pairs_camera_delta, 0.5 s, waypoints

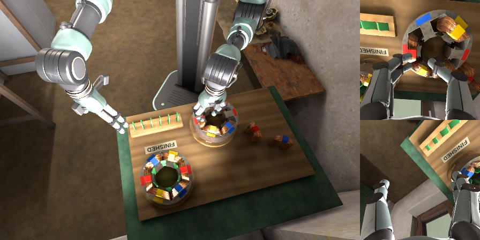R -244 -5 605, 0 45 89, 91 38 -19, 126, tips 0 -75 146, 12 74 147, -12 74 147. L 102 -21 697, -1 47 88, 96 -23 13, 32, tips 0 25 146, 12 -24 147, -12 -24 147. Base. Camera 756, 0 -45 -89

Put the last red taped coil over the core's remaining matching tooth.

R: position x=+1 y=+0 z=+0 rotation rx=+0.0 ry=-0.1 rz=+0.1 index index_x=+0 index_y=+0 index_z=+0 middle middle_x=+0 middle_y=+0 middle_z=+0 | L: position x=+184 y=+34 z=-6 rotation rx=+1.2 ry=-2.6 rz=-5.4 grip=+10 thumb thumb_x=+0 thumb_y=+5 thumb_z=+0 index index_x=+0 index_y=-5 index_z=+0 middle middle_x=+0 middle_y=-5 middle_z=+0 | base forward=+0 left=+0 turn_left=+0.0
